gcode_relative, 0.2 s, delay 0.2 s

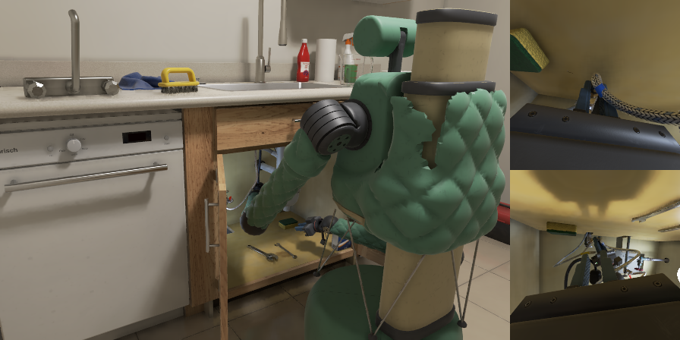R 639 -126 93, 91 18 -38, -29 92 -27, 20. L 903 -61 35, 34 -35 -87, 42 89 -19, 15. Base. Camera -741 991 906, 82 -50 -28, -52 -85 1

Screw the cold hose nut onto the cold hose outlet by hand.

T2 G91 G1 X0.0 Y0.0 Z0.0 A0.0 B0.0 C-0.1 S8.5
